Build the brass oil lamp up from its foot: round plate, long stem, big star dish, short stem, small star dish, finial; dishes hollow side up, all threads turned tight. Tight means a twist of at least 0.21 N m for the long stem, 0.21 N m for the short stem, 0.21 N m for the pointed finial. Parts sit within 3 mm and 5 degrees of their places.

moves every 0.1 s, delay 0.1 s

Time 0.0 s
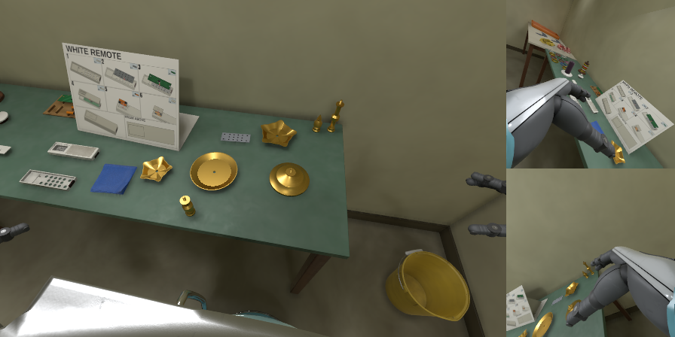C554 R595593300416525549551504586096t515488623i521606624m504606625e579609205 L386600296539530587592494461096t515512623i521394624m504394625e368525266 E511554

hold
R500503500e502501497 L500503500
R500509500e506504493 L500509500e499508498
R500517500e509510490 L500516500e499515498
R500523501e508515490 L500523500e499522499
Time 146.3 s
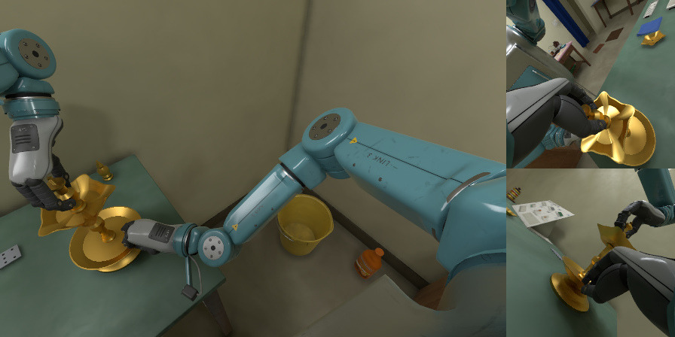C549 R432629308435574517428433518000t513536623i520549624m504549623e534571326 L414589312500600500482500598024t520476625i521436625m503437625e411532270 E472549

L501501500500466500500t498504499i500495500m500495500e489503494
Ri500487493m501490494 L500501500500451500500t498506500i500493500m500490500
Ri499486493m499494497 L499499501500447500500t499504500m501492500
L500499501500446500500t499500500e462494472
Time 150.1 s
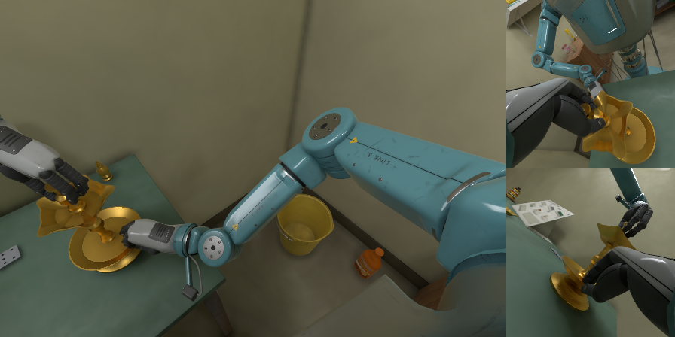C549 R432629308435574517428433519000t515537623i522550624m508551624e534571325 L414589312501600500402500518021t520471624i521435625m503436625e388532251 E472549

L500500498499501500500
Rm499492495
Ri498484492m500490495
L499500499500505500500
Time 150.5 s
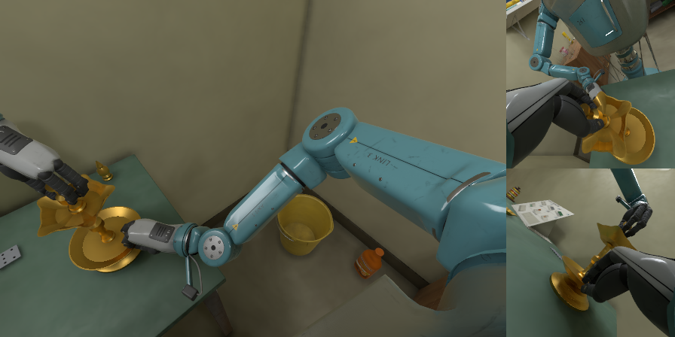C549 R432629308435574517428433519000t515537623i521550624m505551624e534571325 L414589312501600500402501521021t518471624i521435625m503436625e389532252 E472549

L499500499500514500500e510500510
L499500498500514501500
L499500499499508501500t497475490
hold
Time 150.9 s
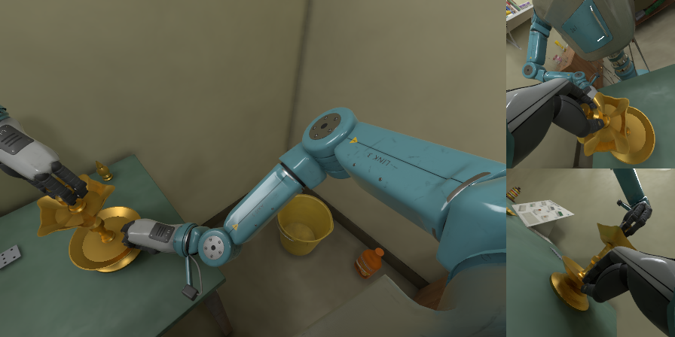C549 R432629308435574517428433519000t515537623i520550624m505550624e534571325 L414589312500600500406500533021t518471624i520435625m503436626e391532255 E472549

hold
L499500498500502500500
L499500498500509500500t496475490
Ri499485493m500491494 L499500498500515500500
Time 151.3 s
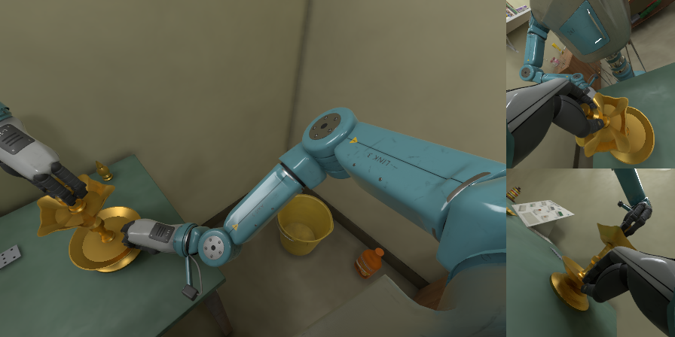C549 R432629308435574517428433519000t515537623i520550624m505550624e534571325 L414589312500600500407500536021t518471624i520435625m503436626e392532256 E472549

L499500499499512500500
hold
L499500498500502501500t495475490
hold
